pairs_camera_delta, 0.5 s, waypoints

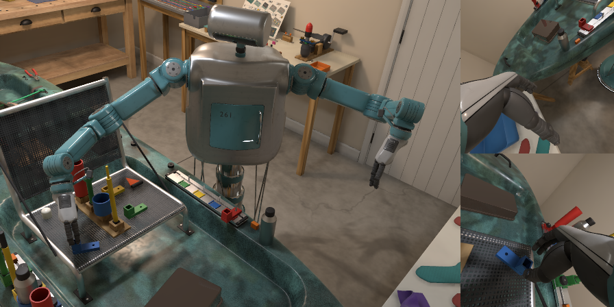R -485 251 1345, -3 85 53, 30 51 -80, 44, tips 15 17 125, 24 76 126, 7 77 126. L 495 60 1414, 13 67 73, 61 -64 47, 96, tips 15 12 123, 21 -106 124, 4 -106 125. Base. Camera 1066, 6 -83 -55

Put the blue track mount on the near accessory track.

R: position x=-1 y=+30 z=+19 rotation rx=-0.1 ry=+0.3 rz=-0.2 grip=+1 thumb thumb_x=+0 thumb_y=-1 thumb_z=+0 index index_x=+0 index_y=+0 index_z=+0 middle middle_x=+0 middle_y=+0 middle_z=+0 | L: position x=+0 y=+0 z=+0
